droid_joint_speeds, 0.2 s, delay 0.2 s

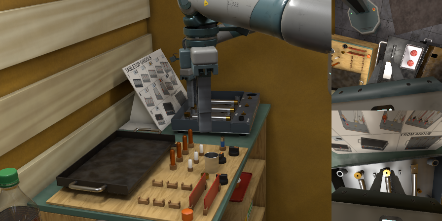R joints 75 81 -92 81 -90 73 33, 491 -690 928, 0 0 -100, -55 -84 0, 26. L joints 113 56 -97 110 106 -97 54, 542 327 1199, 0 0 -100, 0 100 0, 28. Torso joints 795. Base. Camera 629 1234 1528, -1 -95 -31, -100 3 -6

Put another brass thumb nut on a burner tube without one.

[-0.08, 0.00, 0.09, -0.01, -0.01, 0.01, 2.13, 1.00, 0.00, 0.00, 0.00, 0.00, 0.00, 0.00, 0.00, 0.78, 0.000, 0.000, 0.000, 0.00]
